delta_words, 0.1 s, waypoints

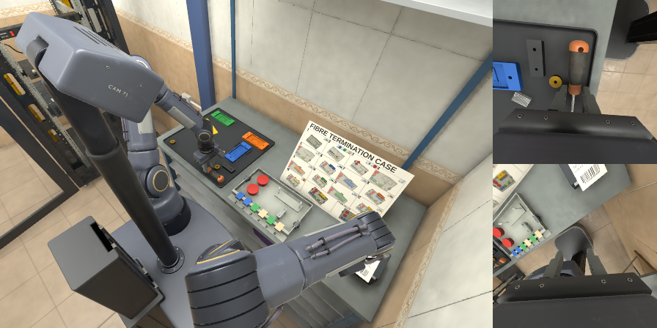R 230 661 239, -9 99 14, 31 17 -94, 46. L -153 863 719, -1 100 -1, -68 -1 -73, 30. Base. Camera 902, 2 76 65, 100 -2 0

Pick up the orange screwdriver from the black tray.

R left 18 down 11 away 47 tipaway 8 ccw 3 tipleft 5 open 12 L down 18 tipright 1 close 30 B500500500
